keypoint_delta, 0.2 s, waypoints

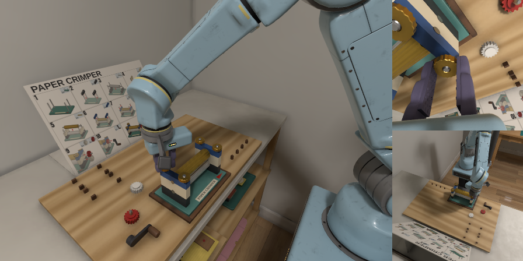R -79 344 393, 0 100 0, -87 0 -49, 25. Camera 1277, 1 52 85, 100 -2 0

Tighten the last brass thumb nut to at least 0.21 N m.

R499500512480500470522500530
